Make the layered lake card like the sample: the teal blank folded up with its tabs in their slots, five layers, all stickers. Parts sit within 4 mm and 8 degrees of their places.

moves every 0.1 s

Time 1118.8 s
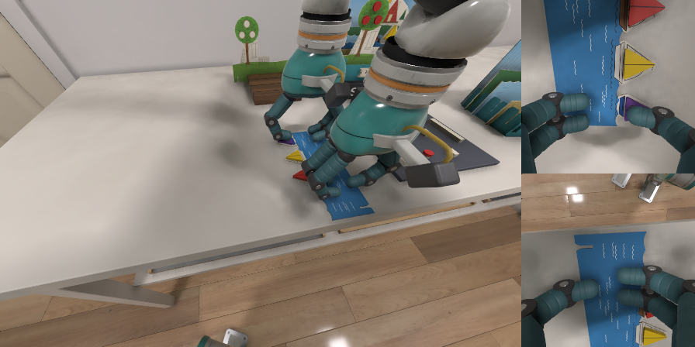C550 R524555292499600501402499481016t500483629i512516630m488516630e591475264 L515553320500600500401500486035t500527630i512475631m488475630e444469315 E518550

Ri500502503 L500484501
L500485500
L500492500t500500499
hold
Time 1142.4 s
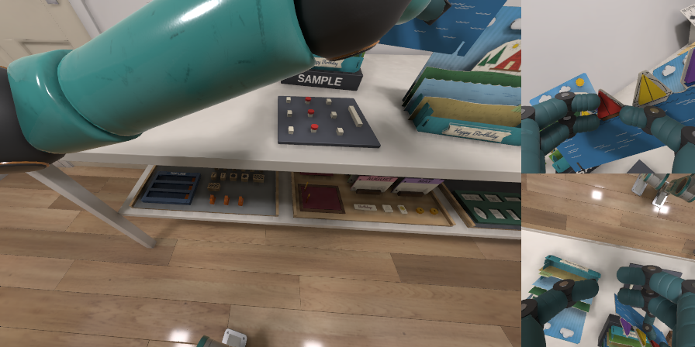C550 R571487296500600501402500481016t500482629i512516631m488516631e615437235 L543503338558501581573545448018t500519629i512485631m488485631e436523287 E518550

B499494503
B499493504
B499492504
B499491504
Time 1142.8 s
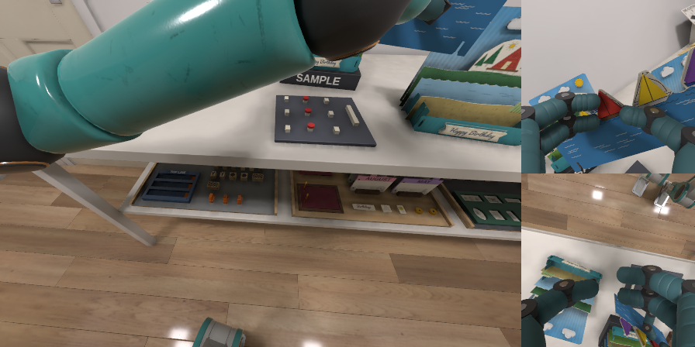C550 R571487296500600501402500481016t500482629i512516631m488516631e615437235 L543503338558501581573545448018t500519629i512485631m488485631e436523287 E518550

B499490504
B499490505
B499490505
B499490505
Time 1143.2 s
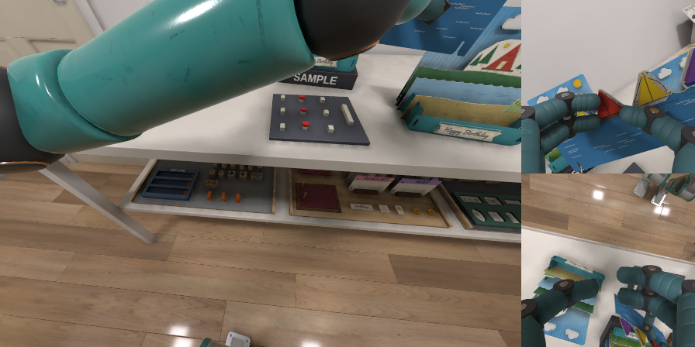C550 R571487296500600501402500481016t500482629i512516631m488516631e615437235 L543503338558501581573545448018t500519629i512485631m488485631e436523288 E518550

B499490505
B499490505
B499491504
B499492503
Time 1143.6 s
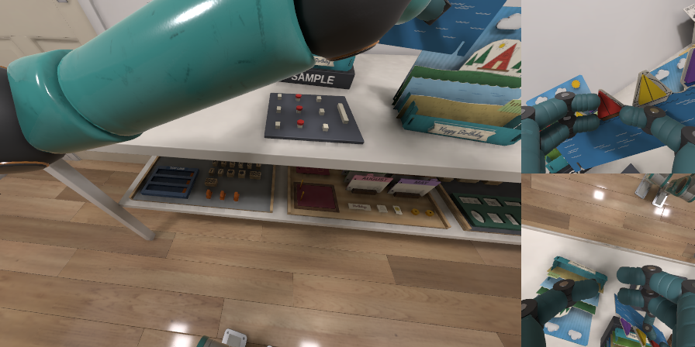C550 R571487296500600501402500481016t500482629i512516631m488516631e615437235 L543503338558501581573545448018t500519629i512485631m488485631e436523288 E518550

B499493503
B499494503
B499495503
B500497502
